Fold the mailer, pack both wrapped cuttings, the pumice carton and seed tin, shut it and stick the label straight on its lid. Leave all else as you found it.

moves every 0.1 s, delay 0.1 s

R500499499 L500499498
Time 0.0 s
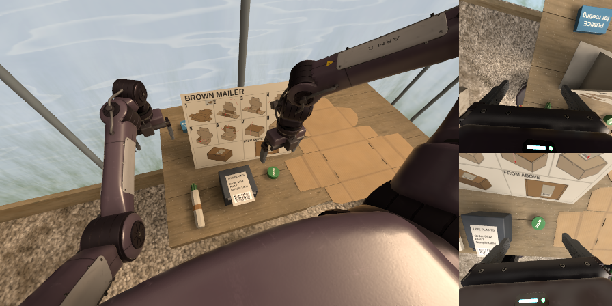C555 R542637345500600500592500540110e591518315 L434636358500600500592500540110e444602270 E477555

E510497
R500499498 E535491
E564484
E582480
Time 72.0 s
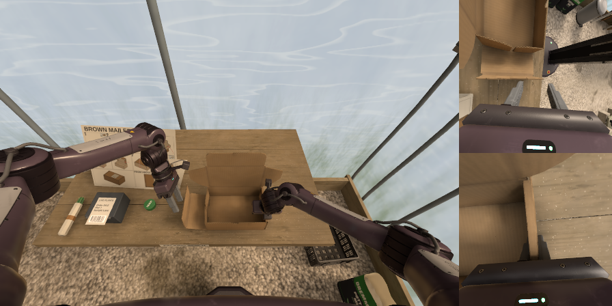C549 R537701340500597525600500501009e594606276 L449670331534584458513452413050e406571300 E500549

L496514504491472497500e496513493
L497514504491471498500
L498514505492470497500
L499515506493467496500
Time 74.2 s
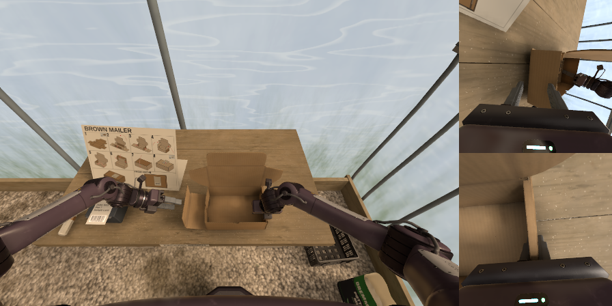C549 R537701340500597525600500501009e594606277 L447684339576564514564423501050e389592269 E500549

L529523501
L525525500
L514521499
L515512499
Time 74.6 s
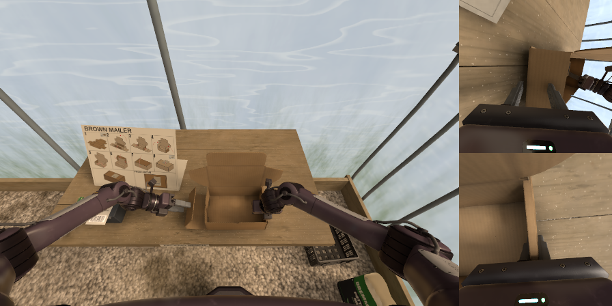C549 R537701340500597525600500501009e594606277 L456693340576564514564423501050e396598272 E500549

L522502499
L521489500
L516479500500500502500
L517476500500500510500
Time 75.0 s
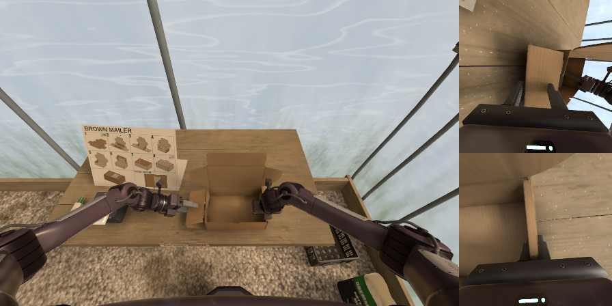C549 R537701340500597525600500501009e594606277 L464690340575565514565424501050e395599271 E500549

L522477500500500518500
L524481500500500518500
L524487501500500515500
L524493500500500514500
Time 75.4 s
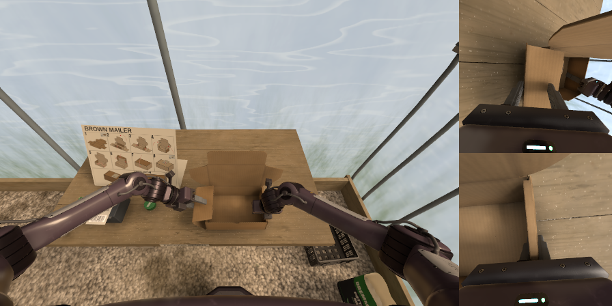C549 R537701340500597525600500501009e594606277 L473682340556581514582443501050e395596273 E500549

L523497500500500514500
L518502500502500515500
L511508500503499517500e518502516
L505513500504498517500e519503516
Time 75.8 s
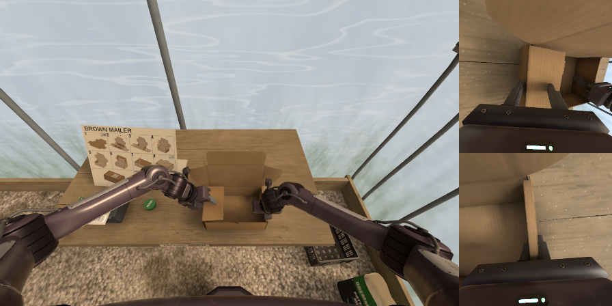C549 R537701340500597525600500501009e594606277 L481683340532593518594467501050e402598280 E500549

L502517500504499518500
L501520499504499517500
L501519500504499515497
L498517499503499512500
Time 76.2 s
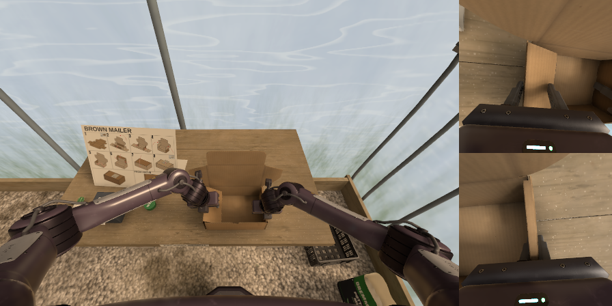C549 R537701340500597525600500501009e594606277 L481690340511597524599488501050e411600285 E500549

L494514499502500509500
L492512499501500507500
L492509500501500505497
L492508500
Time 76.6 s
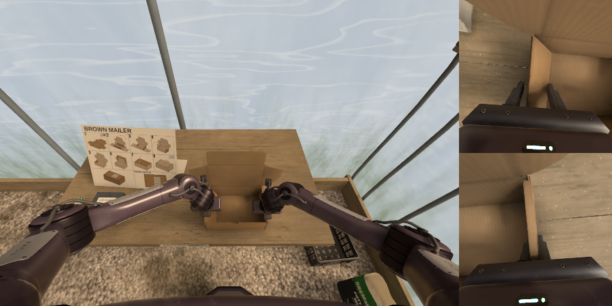C549 R537701340500597525600500501009e594606277 L478695340500597526600499501044e414602286 E500549

L493508500500500501497
L494509499
L496508499499500501497
L496506499
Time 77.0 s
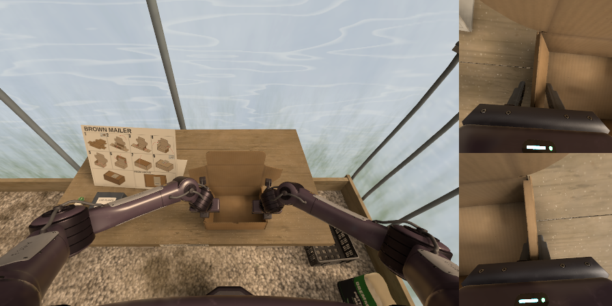C549 R536701340500597525600500501009e593606277 L477698340500597526600500501040e414602286 E500549

L497504500500500501497
hold
L497501500500500501497
hold
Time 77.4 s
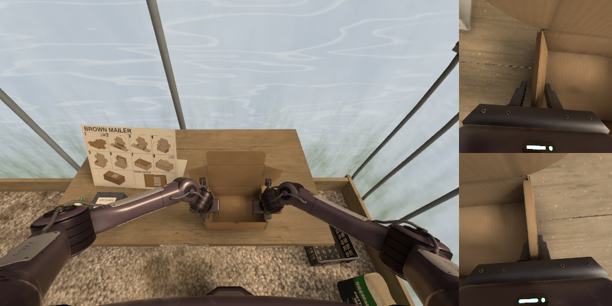C549 R536701340500597525600500501009e593606277 L477698340500597526600500501035e414602286 E500549

L497501500500500501497
hold
L496500500500500500497
hold
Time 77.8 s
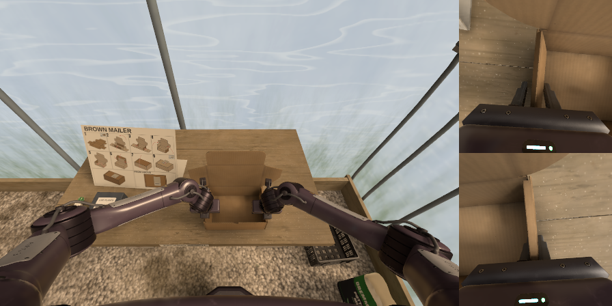C549 R536701340500597525600500501009e593606277 L477698340501597526600499501031e414602285 E500549

L496500500500500501497
hold
L496500500500500501497
hold
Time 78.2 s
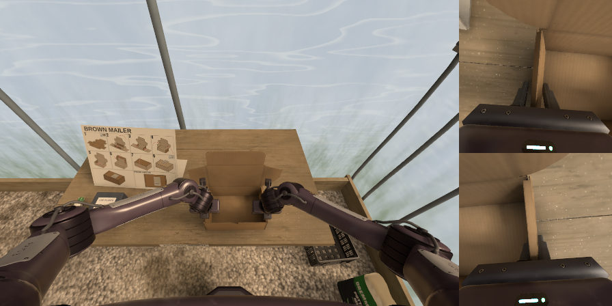C549 R536701340499597525600500501009e593606276 L477699340501597526600499500027e414602285 E500549

L496500500500500501497
hold
L496499500500499501497
hold
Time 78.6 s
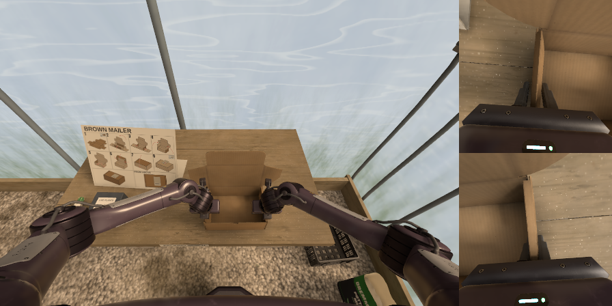C549 R536701340499597525600500501009e593606276 L477699339500597526600499501023e414602285 E500549

L497500501500500501497
L497500501
L496499501500500501497
hold
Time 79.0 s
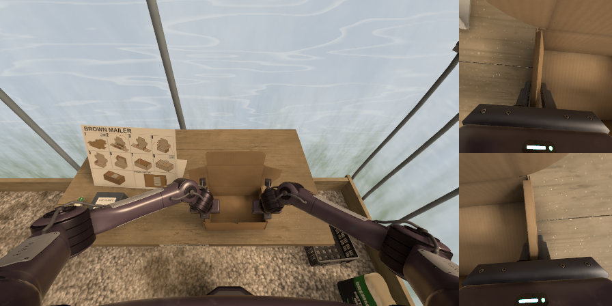C549 R536701340499597525600500501009e593606277 L477699340500597526600499501019e414602285 E500549

L496499501500500501497
hold
L496499501500500501497
hold
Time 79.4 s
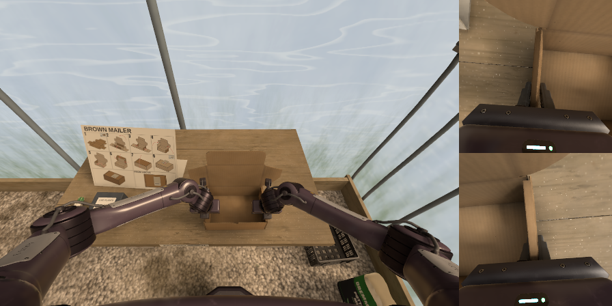C549 R536701340499597525600500501009e593606276 L477699340500597526600500500016e414602285 E500549

L497499500500500501497
hold
L497500500500500500497
hold
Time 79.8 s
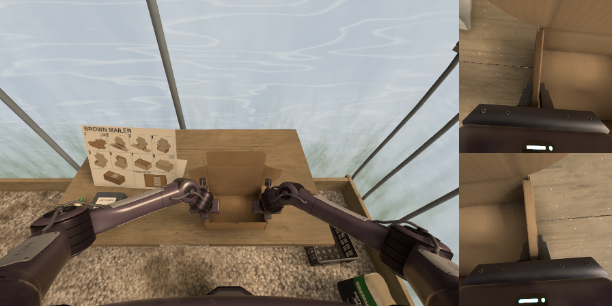C549 R536701340499597525600501501009e593606276 L477699340500597526600500501013e414602285 E500549

L498500500500500501497
L498504500
L499508500500500500497
L499511500
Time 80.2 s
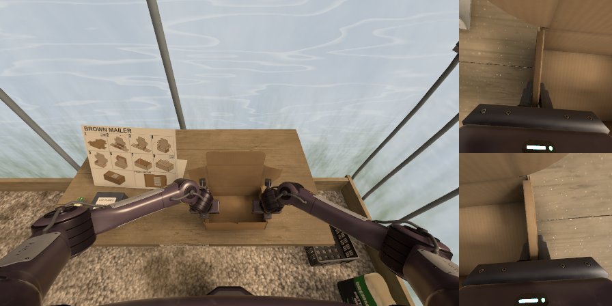C549 R536701340500597525600500501009e593606277 L477700340500597526600500501012e415603286 E500549

L499516500
L499518500499500500497
L499520500e506502501
L500520500
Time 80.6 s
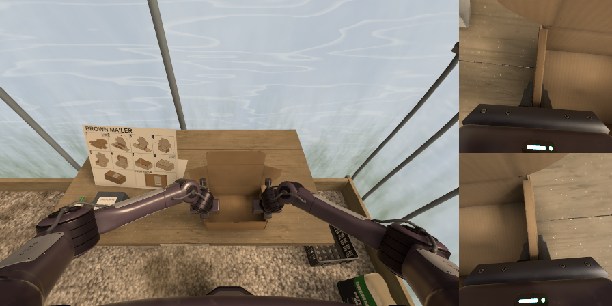C549 R537701341499597525600500501009e593606279 L477701341499597525600501502010e417603288 E500549

L500517500
L500512501
L500507501
L500506501502501499497
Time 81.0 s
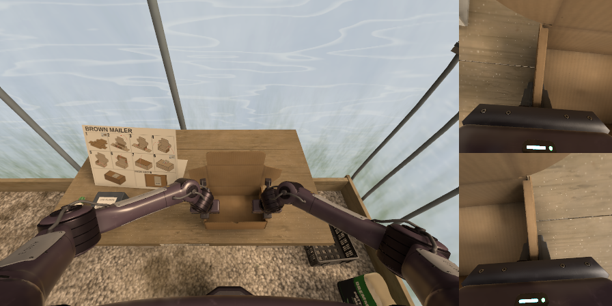C549 R536701341499597525600500501009e593606278 L476701340499597524600501502009e417603287 E500549

hold
L501506501
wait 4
R501501501502501500521 L501501501502501500521
R501496501 L501496501
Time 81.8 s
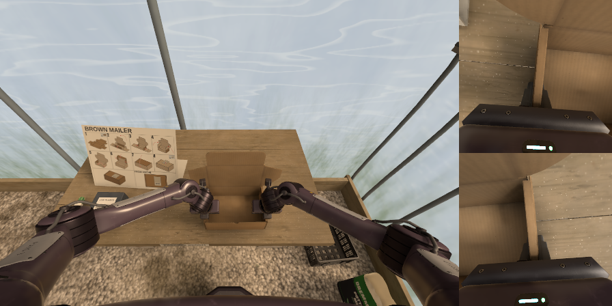C549 R536701340500597525600500501009e593606277 L476701340499597524600500502009e416603286 E500549

R501495501502500500500 L501495501
R500493500 L500493499
R499479498 L500479497
R498462498e507492504 L500463498e492491504
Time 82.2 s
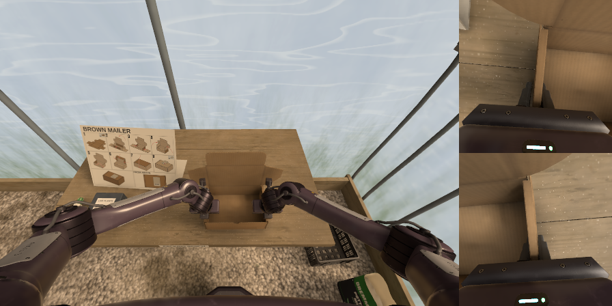C550 R536696339500597526600500501030e595605275 L476696339499597526600500501030e413602284 E500549

R499453498500500500500e506490506 L500452499e492488506
R504451498499499499500e506490505 L497451501500502500500e491487506
R523463492497490498500 L477465505499513500500e477482500
R545477484495480496530 L455481509498525501500
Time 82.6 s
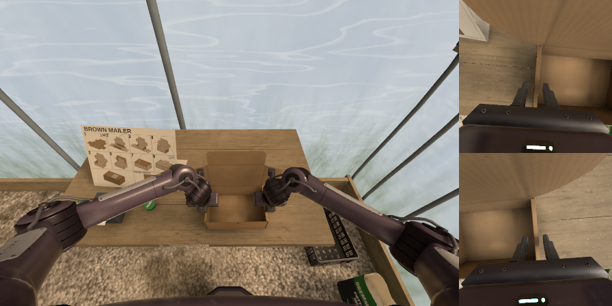C549 R538678339499597526600500504030e601600276 L475678340501596526600500497030e406596285 E500549

R555483479494475496500 L444494508499530501500
R556483479495475496500 L443503506499531500540
R557484479495475495500 L442508505499531501540
R554485481494475495500 L443509505499531501540
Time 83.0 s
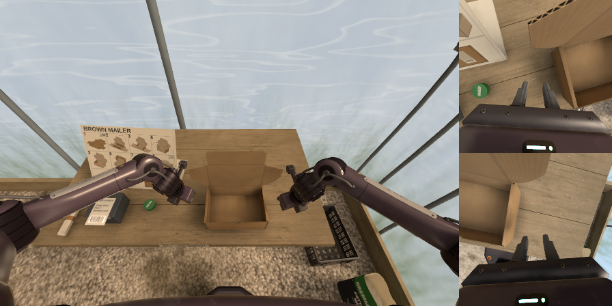C549 R562670331498598518591495540041e618586266 L450677343511597521588501453030e390585278 E500549

R542488485494475496500 L443511505499531501540
R527492490495477496500 L442511505499531501540e492486498
R513496495497486497500 L442511504499531501536e497487503
L444511502500531501500
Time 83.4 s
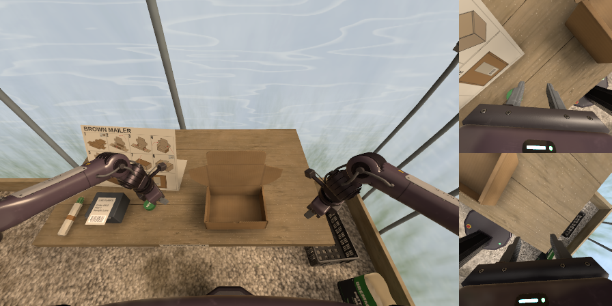C549 R579666325500600509570494571060e623579262 L421682346518598512552501415067e386579276 E500549

L457510500500531501500
R499500498500500500500 L473506498499529501500
L488502498499518501500
R501500499 L497500499500506500500
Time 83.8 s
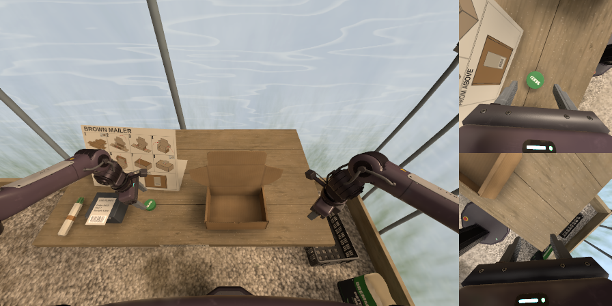C550 R579666325500600509570494571060e623579262 L408686346521598503516500401074e389578280 E500549

hold
L501499498
hold
hold
